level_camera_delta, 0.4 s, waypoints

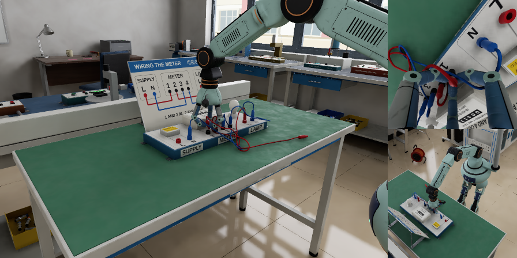R 59 356 981, 0 100 2, -76 -1 65, 11, tips 0 -14 132, 12 8 132, -11 7 132. Base. Camera 423, 1 35 94, 100 -2 0

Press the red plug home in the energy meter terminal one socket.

R493506484500500500496t500502499i499499499m502498499
